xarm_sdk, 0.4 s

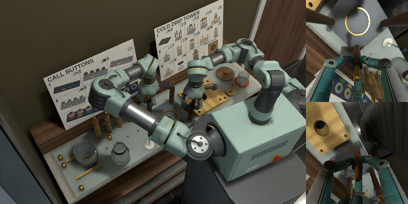R 358 40 163, 0 0 -100, -65 76 0, 18, tips 0 -16 145, 18 4 145, -11 13 145. L 460 209 159, 0 0 -100, -100 0 0, 18, tips 0 17 145, 14 -10 145, -16 -6 145. Base. Camera -392 571 1345, 56 -25 -79, -41 -91 0
right.set_servo_cartesian([357.5, 40.2, 162.8, 179.9, 0.0, -139.1])
right.set_gripper_position(108)
right.move_thumb(0.0, -16.4, 145.5)
right.move_index(17.6, 3.8, 145.2)
right.move_middle(-11.0, 12.5, 144.7)
left.set_servo_cartesian([459.9, 209.0, 159.4, 179.7, -0.1, -89.8])
left.set_gripper_position(107)
left.move_thumb(0.0, 16.8, 145.0)
left.move_index(13.9, -10.0, 144.7)
left.move_middle(-15.6, -6.3, 144.9)
base.move(0.0, 0.0, 0.0)

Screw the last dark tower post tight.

right.set_servo_cartesian([356.0, 40.1, 164.6, 180.1, 0.0, -141.1])
right.set_gripper_position(100)
right.move_thumb(0.0, 10.3, 128.7)
right.move_index(-18.5, -6.1, 119.2)
right.move_middle(12.8, -14.6, 119.8)
left.set_servo_cartesian([460.8, 208.9, 160.9, 179.7, -0.2, -105.3])
left.set_gripper_position(90)
left.move_thumb(0.0, -9.0, 129.0)
left.move_index(-14.1, 12.4, 119.6)
left.move_middle(18.6, 6.5, 119.9)
base.move(-0.1, -0.1, 0.0)
